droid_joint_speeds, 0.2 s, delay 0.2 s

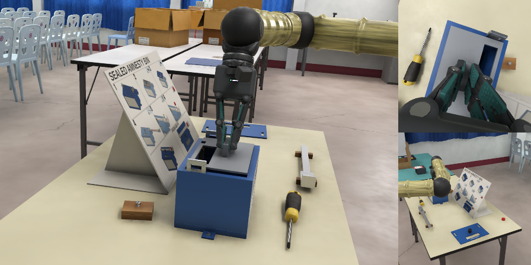R joints 90 26 93 105 -86 -72 -11, 683 131 155, 0 35 -94, 100 0 0, 12. Torso joints 565. Camera 601 936 425, 16 -94 -30, -98 -19 7

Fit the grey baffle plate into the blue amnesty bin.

[-0.01, 0.00, -0.03, 0.00, -0.02, 0.03, 0.00, 1.00, 0.000]
